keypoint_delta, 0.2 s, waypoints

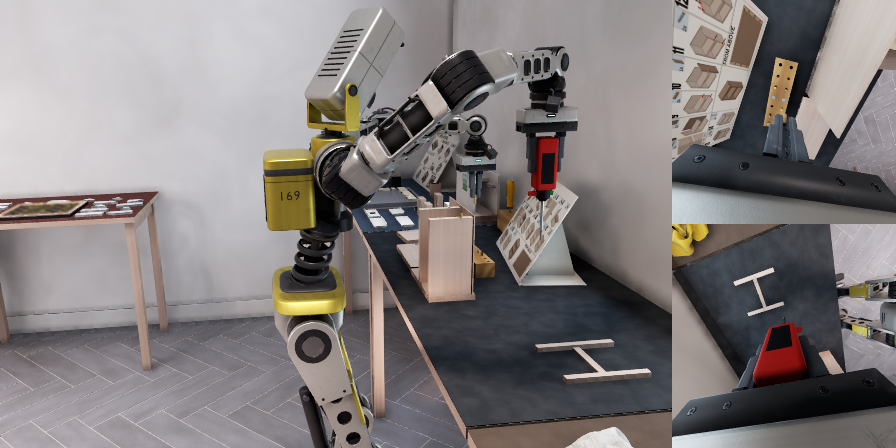R 426 212 1229, 1 100 0, -100 1 -2, 42. L 415 386 1792, 1 100 0, -99 1 -10, 6. Base. Camera 1432, -1 25 97, 100 3 0

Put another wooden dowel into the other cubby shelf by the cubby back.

R500499500490500500509500500 L483466467504500500492500498 B500500500
